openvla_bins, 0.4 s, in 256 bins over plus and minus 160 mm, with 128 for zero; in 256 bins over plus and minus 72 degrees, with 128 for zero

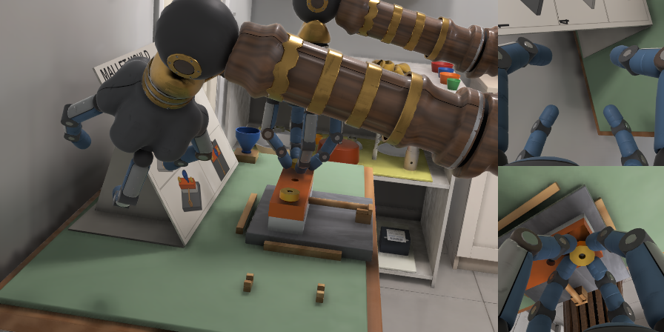R 90 -11 1203, -8 94 32, 99 4 12, 24, tips 0 -21 178, 22 -1 179, 0 23 179, -21 0 179. L -159 -21 887, -39 37 84, 92 24 32, 99, tips 0 59 179, 59 0 179, 0 -59 179, -59 0 179. Camera 470, 8 -94 -32

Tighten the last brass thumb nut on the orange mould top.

128 128 128 130 106 120 34 128 120 132 140 127 134 128 139 134 116 128 134 128 128 128 128 128 128 129 128 128 128 128 128 128 128 128 128 128 128 128
